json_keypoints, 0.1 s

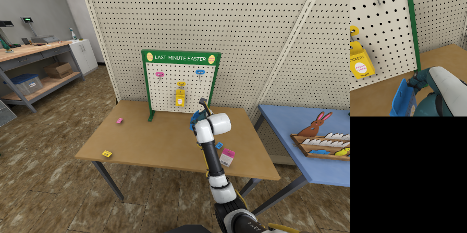R 574 -292 983, 59 40 -70, 56 -83 0, 52, tips 15 10 125, 24 77 125, 6 77 126, -9 40 59, -21 39 54. Base. Head -16 37. Camera 100 -28 1435, 74 -22 -64, -28 -96 1
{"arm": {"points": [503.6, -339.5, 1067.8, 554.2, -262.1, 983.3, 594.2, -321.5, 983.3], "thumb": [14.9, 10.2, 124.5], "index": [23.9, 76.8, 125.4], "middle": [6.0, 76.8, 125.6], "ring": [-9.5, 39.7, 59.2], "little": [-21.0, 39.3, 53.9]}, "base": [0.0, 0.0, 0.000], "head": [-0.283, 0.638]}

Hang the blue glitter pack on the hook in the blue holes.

{"arm": {"points": [512.2, -328.1, 1100.8, 583.5, -274.5, 1015.6, 601.6, -328.1, 1015.9], "thumb": [15.7, 22.5, 123.6], "index": [23.5, 70.2, 124.7], "middle": [5.8, 70.1, 123.9], "ring": [-9.5, 40.8, 57.7], "little": [-20.8, 39.8, 52.9]}, "base": [0.0, 0.2, 0.000], "head": [-0.284, 0.638]}
